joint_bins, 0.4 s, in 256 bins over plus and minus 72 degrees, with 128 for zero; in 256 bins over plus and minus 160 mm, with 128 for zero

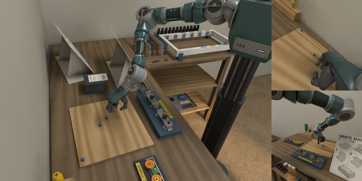R joints 31 75 -70 104 20 -49 90, 452 -396 70, -1 1 -100, 87 -49 -1, 13, tips 18 27 107, 17 66 108, 6 44 74, -10 40 66, -21 39 60. Torso joints 883. Base. Camera 968 119 754, -63 -49 -60, -64 77 4

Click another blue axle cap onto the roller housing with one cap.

129 121 128 105 134 143 117 34 128 128 128 128 128 128 128 128 128 128 128 128 128 128 128 128 128 128 128
